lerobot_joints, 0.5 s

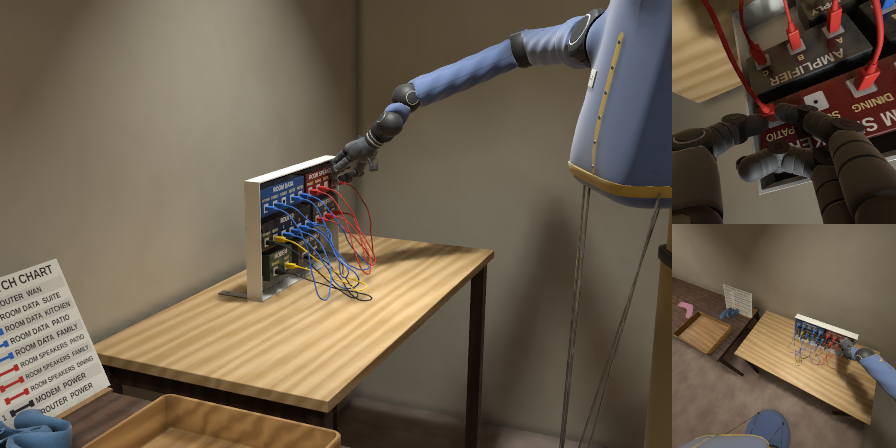R joints 28 88 -49 109 -32 -40 57, 716 -757 1098, 63 -37 -69, 71 64 30, 0, tips 0 -29 168, 15 -1 170, -15 -25 119. Torso joints 921. Base. Camera 826 1847 1573, -4 -97 -23, -100 4 0
{"j1.pos": 27.8, "j2.pos": 88.3, "j3.pos": -48.7, "j4.pos": 109.1, "j5.pos": -32.4, "j6.pos": -40.3, "j7.pos": 56.5, "grip.pos": 0, "thumb_x.pos": 0.0, "thumb_y.pos": -29.2, "thumb_z.pos": 167.6, "index_x.pos": 15.2, "index_y.pos": -1.3, "index_z.pos": 169.8, "middle_x.pos": -15.2, "middle_y.pos": -25.4, "middle_z.pos": 118.8, "t1.pos": 921.2, "forward.pos": 0.0, "left.pos": 0.0, "turn_left.pos": 0.0}

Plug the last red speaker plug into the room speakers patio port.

{"j1.pos": 27.8, "j2.pos": 88.1, "j3.pos": -48.8, "j4.pos": 108.7, "j5.pos": -31.7, "j6.pos": -40.2, "j7.pos": 55.9, "grip.pos": 0, "thumb_x.pos": 0.0, "thumb_y.pos": -12.4, "thumb_z.pos": 161.7, "index_x.pos": 15.2, "index_y.pos": -22.8, "index_z.pos": 154.6, "middle_x.pos": -15.2, "middle_y.pos": -25.4, "middle_z.pos": 118.6, "t1.pos": 921.1, "forward.pos": 0.1, "left.pos": 0.0, "turn_left.pos": 0.0}
